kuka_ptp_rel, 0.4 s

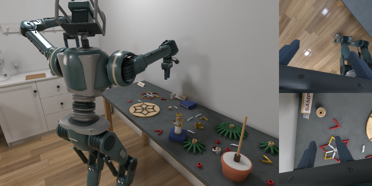R joints 105 28 -121 59 -66 78 -63, 601 -253 180, 1 0 -100, -100 4 -1, 42. L joints 8 128 5 97 130 -97 9, 338 441 412, 0 0 -100, 0 -100 0, 110. Torso joints 401. Base. Camera -682 -693 594, 82 44 -37, 46 -89 -3

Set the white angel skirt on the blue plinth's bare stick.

R: PTP_REL {A1 -5.54, A2 3.21, A3 0.78, A4 -0.85, A5 -3.10, A6 -3.93, A7 -19.51}
